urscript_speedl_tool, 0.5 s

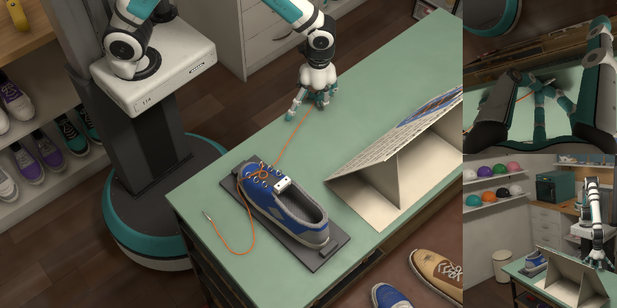R 153 1113 974, -1 100 -1, 85 0 -52, 2, tips 0 -8 133, 104 -34 137, 7 8 134, -6 7 134, -105 -34 136. Base. Camera 1114, -7 81 58, 100 8 0

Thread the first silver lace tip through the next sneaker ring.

speedl(in_tool([-0.006, 0.004, -0.036, 0.00, 0.00, 0.00]), a=5)
rq_move(255)
set_thumb([0.000, 0.000, 0.000])
set_index([-0.001, 0.001, 0.000])
set_middle([0.000, 0.000, 0.000])
set_ring([0.000, 0.000, 0.000])
set_little([-0.002, -0.001, -0.002])
set_base([0.000, 0.000, 0.000])
